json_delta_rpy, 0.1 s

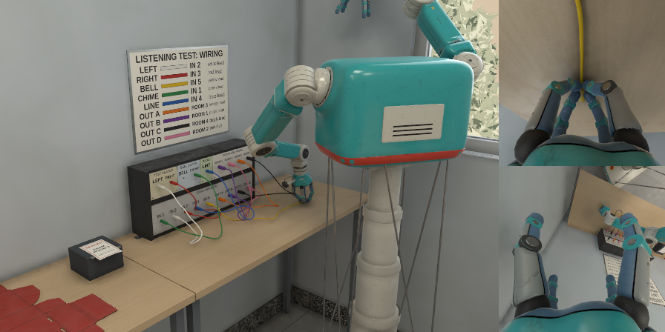R 481 -90 1517, 14 10 -98, -17 98 7, 126, tips 0 -73 123, 72 0 123, 0 72 123, -72 0 123. L 443 106 775, 7 -17 -98, 39 91 -13, 9, tips 0 10 123, 9 0 122, 0 -12 124, -13 0 124. Base. Camera -1316 776 1485, 93 -23 -29, -24 -97 -1

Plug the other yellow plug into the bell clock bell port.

{"left": {"position": {"x": 0.4, "y": -0.1, "z": 11.5}, "grip": 0.00, "thumb": {"thumb_x": 0.0, "thumb_y": -1.1, "thumb_z": -1.0}, "index": {"index_x": -1.2, "index_y": 0.0, "index_z": -1.1}, "middle": {"middle_x": 0.0, "middle_y": 1.0, "middle_z": -2.0}, "ring": {"ring_x": 1.0, "ring_y": 0.0, "ring_z": -1.0}}}
